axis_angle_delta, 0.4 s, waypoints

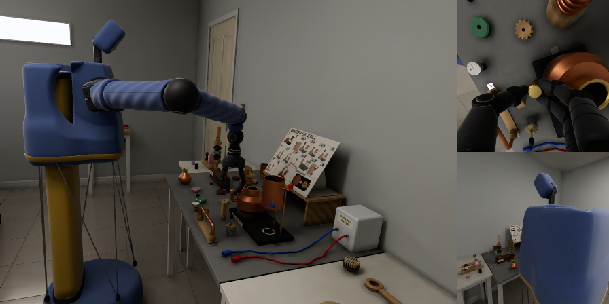R 661 -455 137, 1 0 -100, 93 -37 1, 14, tips 0 -18 175, 15 20 177, -15 17 177. Base. Camera 150 -1737 656, 34 91 -23, 94 -33 7

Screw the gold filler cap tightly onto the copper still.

position: 0.0 0.0 0.2; rotation: 0.01 0.01 1.00 8.2; gripper: 1.9; thumb: 0.0 -0.3 0.0; index: 0.0 0.3 0.0; middle: 0.0 0.2 0.0
base: 0.0 0.0 0.0
